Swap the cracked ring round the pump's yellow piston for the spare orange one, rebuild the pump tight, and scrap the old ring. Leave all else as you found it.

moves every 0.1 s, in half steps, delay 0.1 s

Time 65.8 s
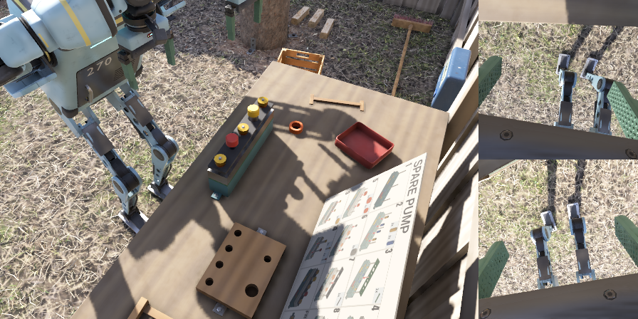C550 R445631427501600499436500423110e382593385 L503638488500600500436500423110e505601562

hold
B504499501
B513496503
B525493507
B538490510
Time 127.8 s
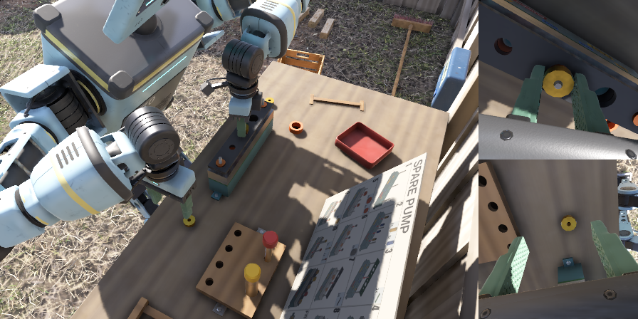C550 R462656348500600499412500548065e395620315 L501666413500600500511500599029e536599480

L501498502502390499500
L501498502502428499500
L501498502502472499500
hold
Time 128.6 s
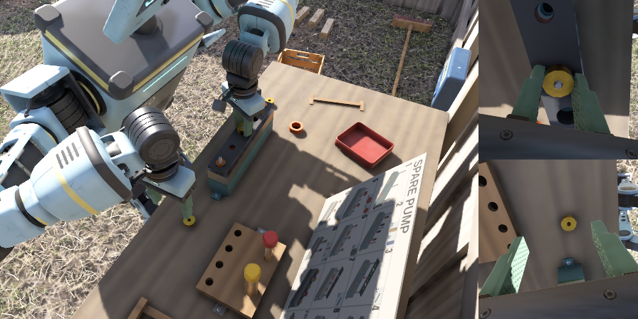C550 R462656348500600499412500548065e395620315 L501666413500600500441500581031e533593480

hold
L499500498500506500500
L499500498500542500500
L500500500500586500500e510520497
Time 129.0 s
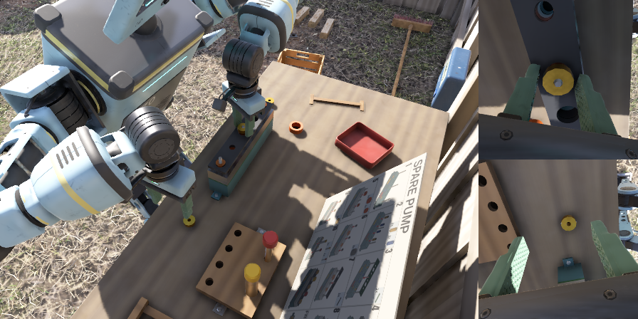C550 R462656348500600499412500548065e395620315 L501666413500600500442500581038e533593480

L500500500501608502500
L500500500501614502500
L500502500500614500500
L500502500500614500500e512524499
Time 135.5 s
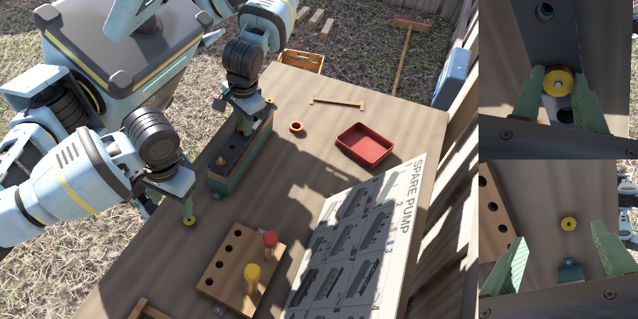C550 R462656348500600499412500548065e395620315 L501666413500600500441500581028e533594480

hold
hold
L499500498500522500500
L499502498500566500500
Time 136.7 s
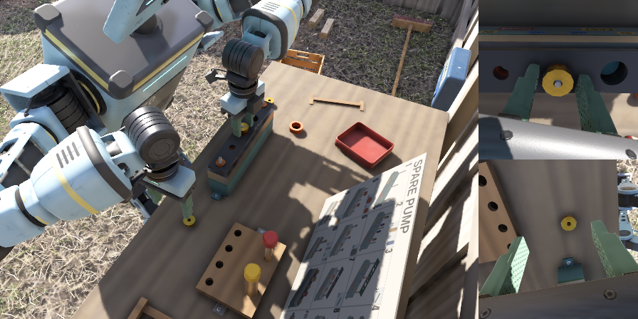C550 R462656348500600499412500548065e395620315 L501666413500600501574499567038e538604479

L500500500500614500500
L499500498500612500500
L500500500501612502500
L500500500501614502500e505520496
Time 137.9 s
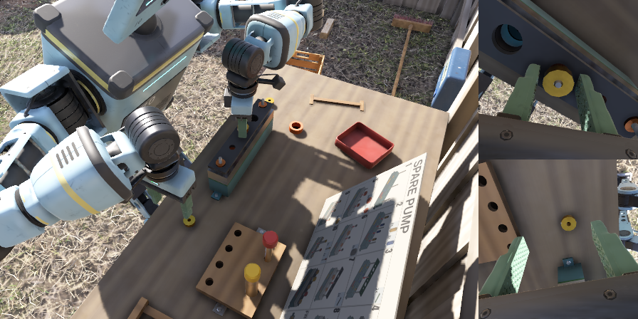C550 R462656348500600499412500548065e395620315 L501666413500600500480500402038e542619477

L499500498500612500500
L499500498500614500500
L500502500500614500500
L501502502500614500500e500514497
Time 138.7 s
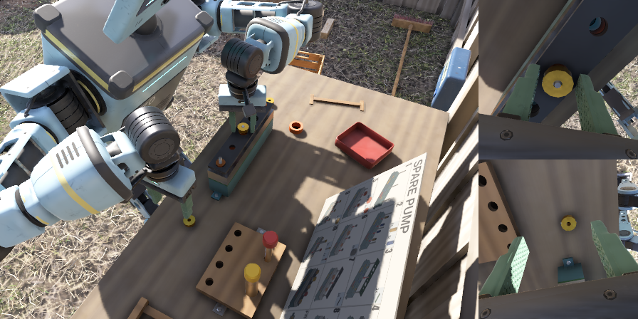C550 R462656348500600499412500548065e395620315 L500666413501600500400501509038e542625475

hold
L500500500500500500462
hold
hold
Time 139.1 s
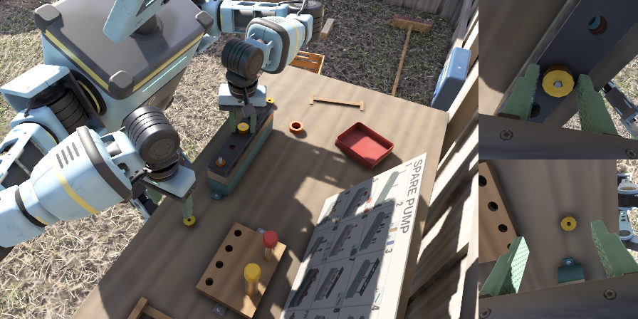C550 R462656348500600499412500548065e395620315 L501666413501600500401501510034e542626476

hold
L500500500500478500500
L500500500500434500500
L500500500500400500500
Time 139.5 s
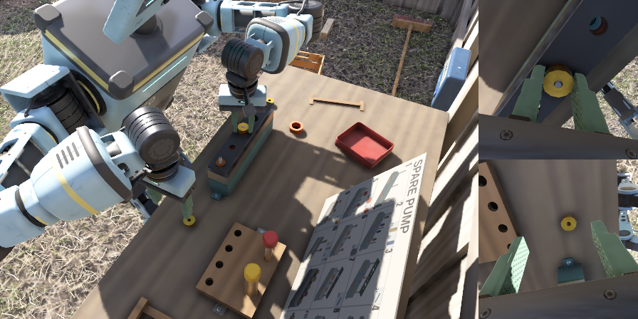C550 R462656348500600499412500548065e395620315 L501666413501600500400501504027e542625476

L500500500500388500500e499478506
L500500500500388500500
L500500500500386500500
L500498500500386500500
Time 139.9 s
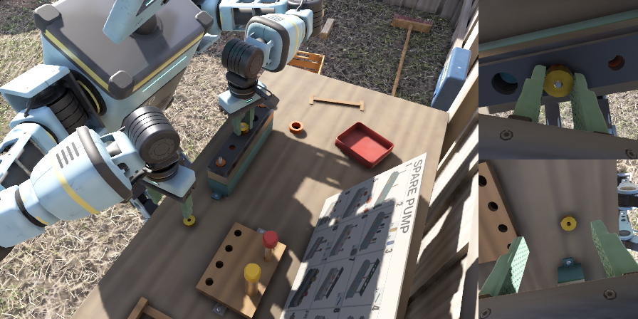C550 R462656348500600499412500548065e395620315 L501666413500600500425501433027e542622476

L500498500499386498500
L500498500499386498500e496474505
L500498500500386500500
L500498500500386500500
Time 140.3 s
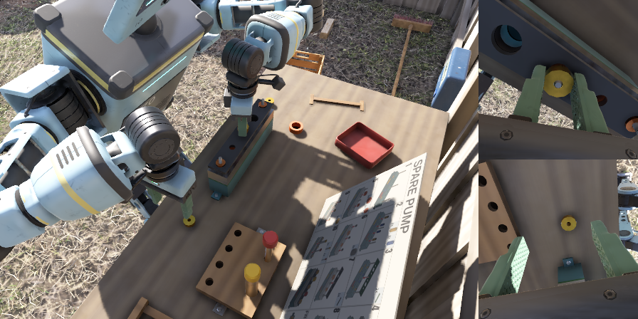C550 R462656348500600499412500548065e395620315 L501666413500600500500500400027e542618477

L500498500499386498500
L500498500499386498500e494476502
L500498500499388498500
L500498500499388498500e492472503
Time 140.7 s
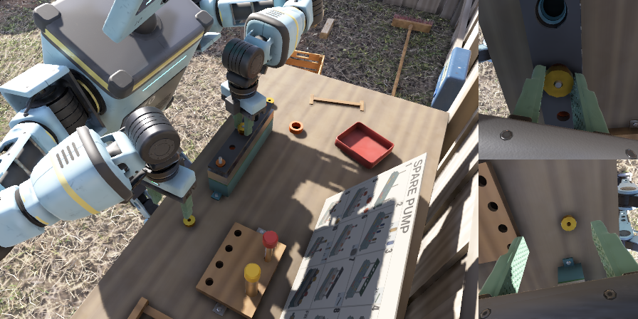C550 R462656348500600499412500548065e395620315 L501666413500600500574500433027e541614478

L500498500500386497500
L500498500500386497500
L500498500500386497500
L500498500500386497500e490468503
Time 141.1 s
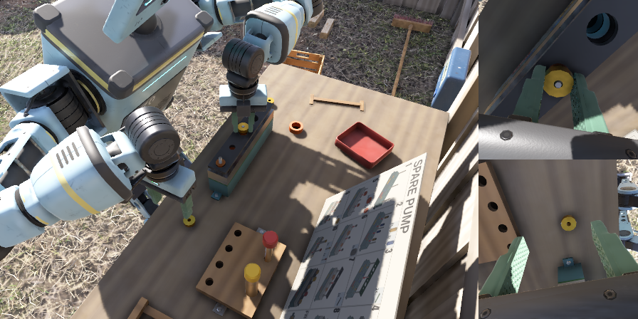C550 R462656348500600499412500548065e395620315 L501666413500600500600500510027e540609479

L500498500500386497500
L500498500500386497500
L500498500502386499500
L500498500502386499500e487468503
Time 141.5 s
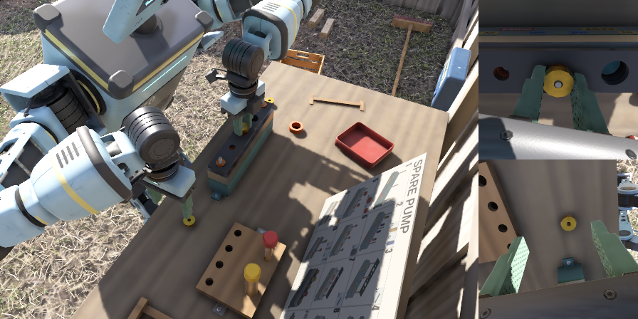C550 R462656348500600499412500548065e395620315 L501666413500600500559500581027e538604479

L500498500502386499500
L500498500502386499500
L501498502502386499500e481464502
L501498502502408499500
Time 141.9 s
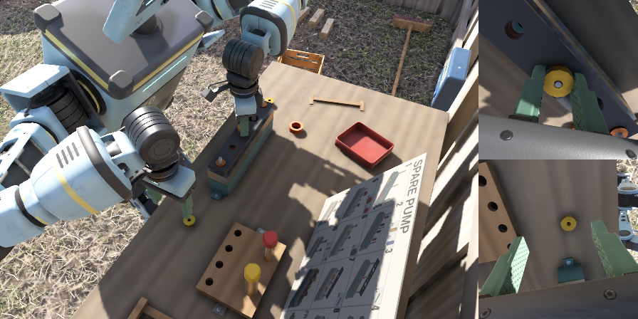C550 R462656348500600499412500548065e395620315 L501666413500600500480500598027e535597480

L501498502502452499500
hold
L500498500500498500500
hold
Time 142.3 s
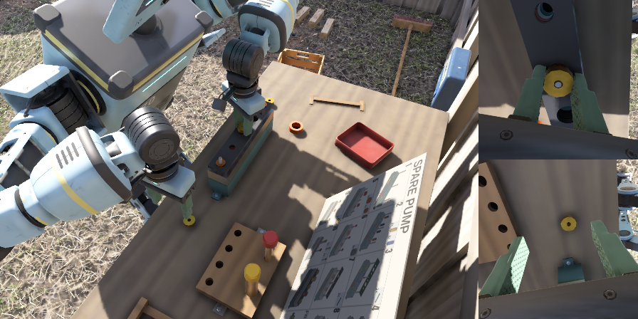C550 R462656348500600499412500548065e395620315 L501666413500600500441500581027e533593480

hold
L501498502502500499511
hold
hold
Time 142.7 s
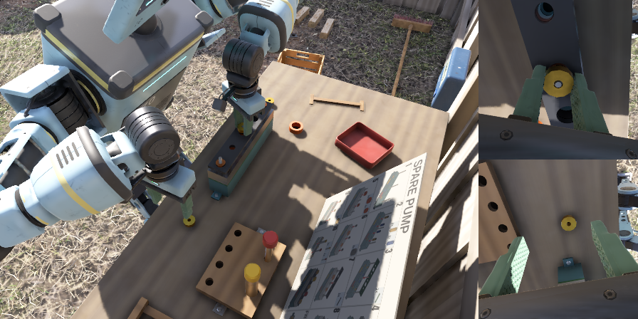C550 R462656348500600499412500548065e395620315 L501666413500600500441500581029e533593480

hold
L499500498500522500500
L499500498500566500500
L500500500500600500500
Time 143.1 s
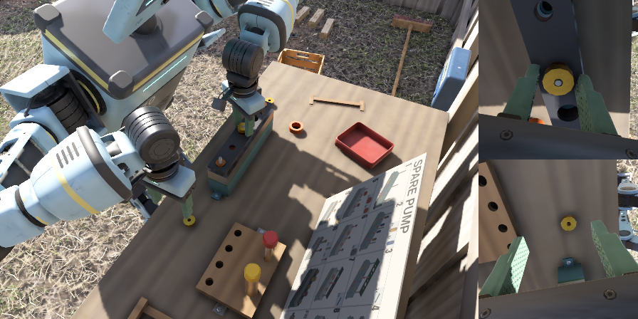C550 R462656348500600499412500548065e395620315 L501665413501600500446500584038e533594480

L500502500500612503500
L500502500501612502500e514528499
L500500500500612500500
L500498500500614500500
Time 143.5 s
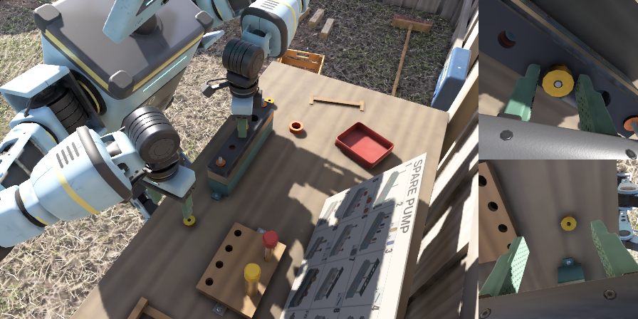C550 R462656348500600499412500548065e395620315 L501666413500600500520500598038e537600480

L500500500500614500500
L502500499500614500500e508522497
L500502500501614502500
L500500500501614502500
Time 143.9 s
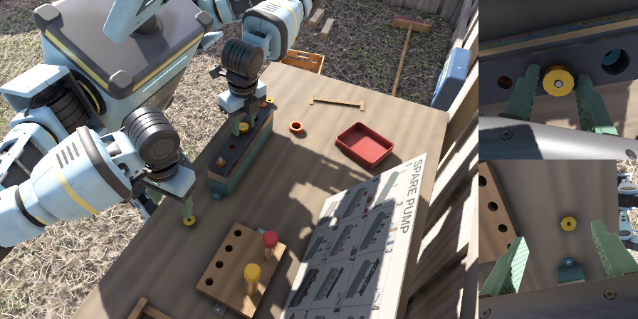C550 R462656348500600499412500548065e395620315 L501665413501600500586499551038e539606479

L500500500500614500500
L500500500500612500500e506520498
L500502500500614500500
L500500500501614502500
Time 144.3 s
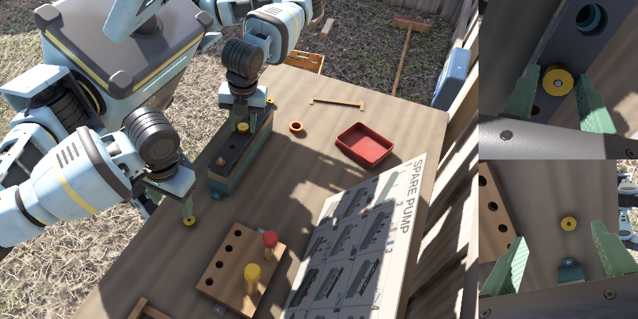C550 R462656348500600499412500548065e395620315 L501665413501600500595499470038e540612478

L500500500501614502500e505522496
L500500500500614500500
L497500500500614500500
L499500498500612500500e503516498
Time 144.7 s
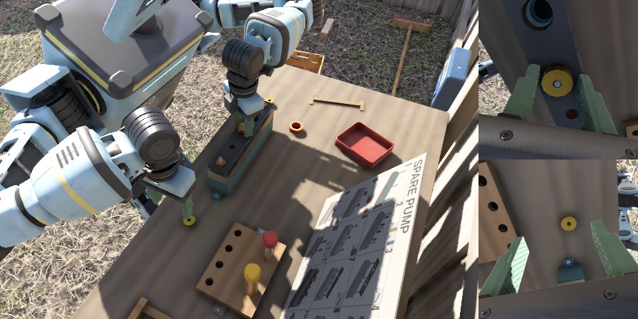C550 R462656348500600499412500548065e395620315 L501666413501600500541500409038e541616477

L502500499501612502500
L500500500501614502500
L500502500500614500500e502520496
L500500500500614500500
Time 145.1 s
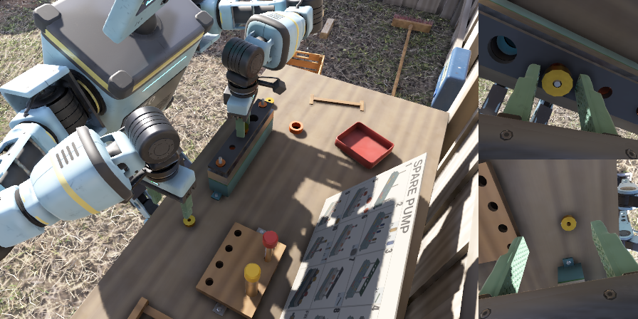C550 R462656348500600499412500548065e395620315 L501666413500600500460500408038e542621476

L500500500500614500500
L500500500500614500500e502512499
L500500500500614500500
L500500500502592499500
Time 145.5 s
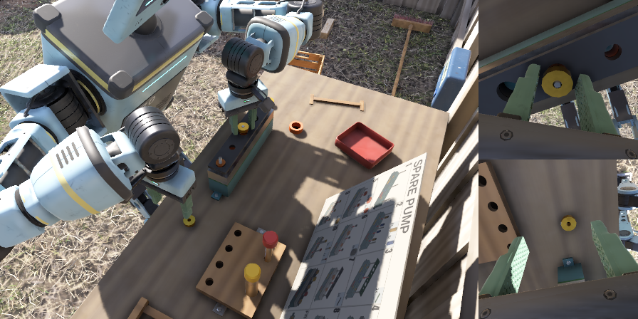C550 R462656348500600499412500548065e395620315 L501666413500600500405500468038e542624476

L500502500500548500500
L500500500500514500500
hold
hold
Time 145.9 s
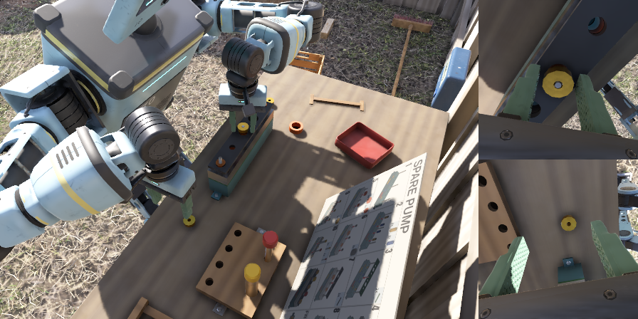C550 R462656348500600499412500548065e395620315 L501666413500600500401500510038e542626475

L500500500500500500462
hold
hold
hold
